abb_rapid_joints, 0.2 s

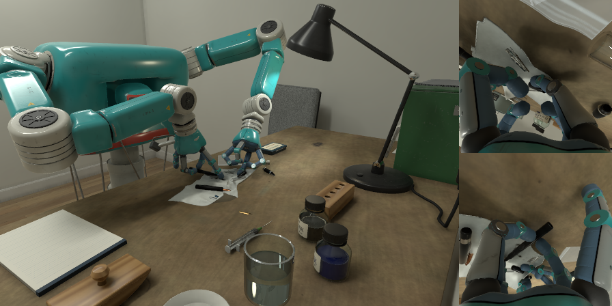R joints 70 27 -63 110 75 -84 -9, 361 13 20, -6 29 -96, -16 94 30, 5, tips 0 -9 112, 75 0 122, 0 10 112, -79 0 121. L joints 107 53 -126 116 -121 4 -145, 445 99 10, 19 -61 -77, -23 73 -64, 6, tips 0 0 123, 20 0 91, 0 -19 91, -19 0 91. Torso joints 311. Camera 930 -500 315, -63 72 -31, 75 66 -1
T_ROB_R: MoveAbsJ [69.8,27.1,-62.7,109.6,74.6,-84.0,-9.2], vmax, fine, tool0;
T_ROB_R: g_MoveTo 5.0;
T_ROB_R: Set_thumb [0.0,-8.8,112.1];
T_ROB_R: Set_index [74.8,0.0,121.9];
T_ROB_R: Set_middle [0.0,9.7,111.7];
T_ROB_R: Set_ring [-78.9,0.0,120.6];
T_ROB_L: MoveAbsJ [107.1,53.5,-126.0,115.8,-121.3,3.9,-145.2], vmax, fine, tool0;
T_ROB_L: g_MoveTo 5.8;
T_ROB_L: Set_thumb [0.0,-0.1,122.7];
T_ROB_L: Set_index [19.5,0.0,90.8];
T_ROB_L: Set_middle [0.0,-19.3,91.0];
T_ROB_L: Set_ring [-19.5,0.0,90.9];
Set_torso [310.7];

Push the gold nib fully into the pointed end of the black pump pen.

T_ROB_R: MoveAbsJ [69.7,27.3,-62.8,110.3,74.4,-84.0,-8.7], vmax, fine, tool0;
T_ROB_R: g_MoveTo 0.0;
T_ROB_R: Set_thumb [0.0,-3.0,107.4];
T_ROB_R: Set_index [75.5,0.0,121.8];
T_ROB_R: Set_middle [0.0,-0.6,104.3];
T_ROB_R: Set_ring [-76.3,0.0,121.5];
T_ROB_L: MoveAbsJ [106.9,53.3,-126.2,115.6,-121.3,3.9,-145.2], vmax, fine, tool0;
T_ROB_L: g_MoveTo 13.8;
T_ROB_L: Set_thumb [0.0,8.1,127.3];
T_ROB_L: Set_index [19.9,0.0,90.8];
T_ROB_L: Set_middle [0.0,-19.8,91.4];
T_ROB_L: Set_ring [-19.9,0.0,90.8];
